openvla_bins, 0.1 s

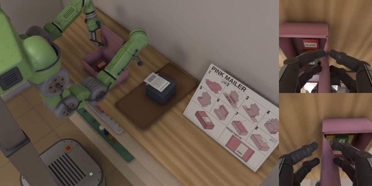R -79 -168 1542, -30 29 91, -73 54 -42, 27, tips 18 -22 147, 18 21 147, -18 24 147, -18 -21 147. L -203 -274 1623, 29 80 52, 73 -54 42, 6, tips 18 14 144, 18 -8 142, -18 -15 144, -18 14 144. Base. Camera 2110, 0 -60 -80

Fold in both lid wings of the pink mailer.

128 129 127 128 128 128 68 128 126 128 128 131 128 128 131 128 128 125 128 126 127 128 128 128 128 27 128 132 129 128 123 129 128 124 129 128 132 129 128 128 128
